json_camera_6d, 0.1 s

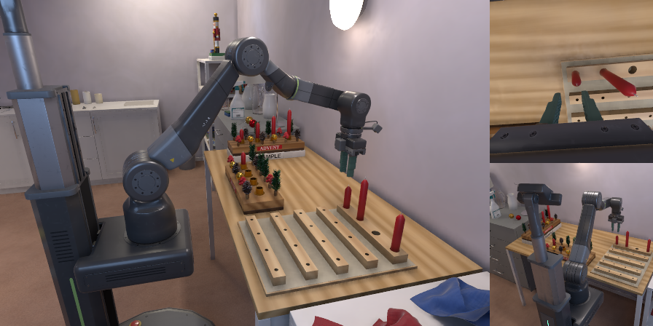R 343 26 1020, 1 94 35, 23 34 -91, 35. Base. Camera 550, -1 -94 -35
{"arm": {"position": [0.343, 0.026, 1.020], "rotation": [0.974, -0.085, 0.211, 0.228, 0.337, -0.913], "gripper": 0.035}, "base": [0.000, 0.000, 0.000]}

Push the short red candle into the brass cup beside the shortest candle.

{"arm": {"position": [0.352, 0.047, 1.017], "rotation": [0.974, -0.088, 0.210, 0.228, 0.335, -0.914], "gripper": 0.035}, "base": [0.000, 0.000, 0.000]}
